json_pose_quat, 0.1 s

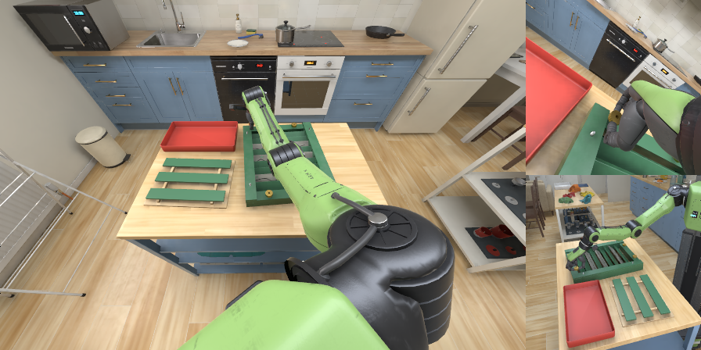R 718 -402 70, 1 1 -100, 84 -54 0, 9, tips 18 30 106, 18 64 108, 7 44 63, -10 42 56. Base. Head -35 52. Camera 112 -43 585, 51 -35 -79, -57 -82 0
{"arm": {"position": [0.718, -0.402, 0.070], "rotation": [0.001, -0.878, -0.478, -0.005], "gripper": 0.009, "thumb": [0.018, 0.030, 0.106], "index": [0.018, 0.064, 0.108], "middle": [0.007, 0.044, 0.063], "ring": [-0.010, 0.042, 0.056]}, "base": [0.000, 0.000, 0.000], "head": [-0.609, 0.906]}

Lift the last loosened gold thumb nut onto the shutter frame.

{"arm": {"position": [0.707, -0.440, 0.057], "rotation": [-0.001, -0.895, -0.447, -0.001], "gripper": 0.000, "thumb": [0.017, 0.035, 0.104], "index": [0.019, 0.057, 0.105], "middle": [0.007, 0.045, 0.063]}, "head": [-0.608, 0.906]}
